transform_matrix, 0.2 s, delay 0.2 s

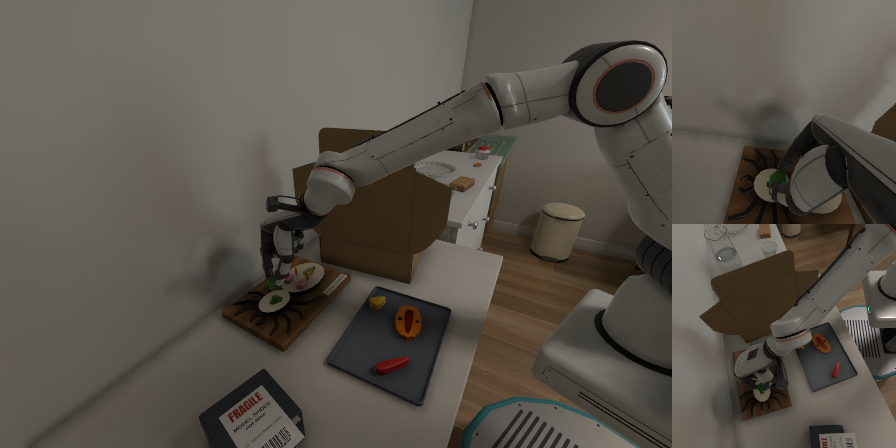R 646 495 115, -4 29 -95, 100 -1 -4, 11, tips 22 43 177, 22 86 179, 10 64 89, -14 61 79, -31 59 72. Camera 86 725 549, 71 -53 -46, -61 -79 -3
matrix: 0.019 0.999 -0.039 0.646 0.956 -0.006 0.295 0.495 0.294 -0.043 -0.955 0.115; gripper: 0.011; thumb: 0.022 0.043 0.177; index: 0.022 0.086 0.179; middle: 0.010 0.064 0.089; ring: -0.014 0.061 0.079; little: -0.031 0.059 0.072

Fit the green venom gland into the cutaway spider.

matrix: 0.178 0.983 0.051 0.657 0.929 -0.185 0.322 0.491 0.326 -0.010 -0.945 0.088; gripper: 0.000; thumb: 0.023 0.056 0.174; index: 0.024 0.073 0.175; middle: 0.010 0.063 0.090; ring: -0.015 0.061 0.079; little: -0.030 0.059 0.073
